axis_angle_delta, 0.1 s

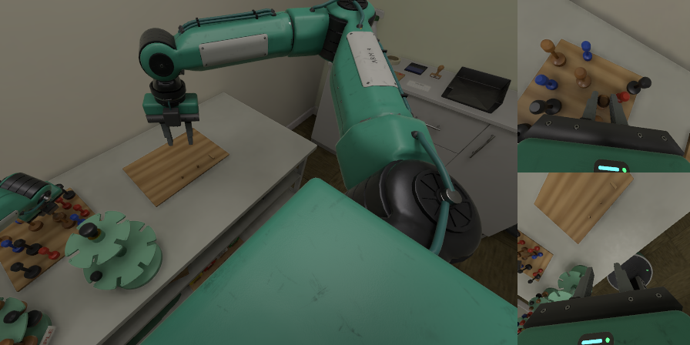R 545 -208 306, 7 8 -99, -55 -83 -11, 39. L 838 184 75, 53 23 -82, 40 -92 0, 22. Base. Camera 110 -56 680, 44 -45 -78, -71 -70 0

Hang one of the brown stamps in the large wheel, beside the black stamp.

right position: 0.0 0.0 0.0
left position: 0.0 0.1 1.0; rotation: 0.07 0.12 -0.99 0.5; gripper: 1.7
base: 0.0 0.0 0.0
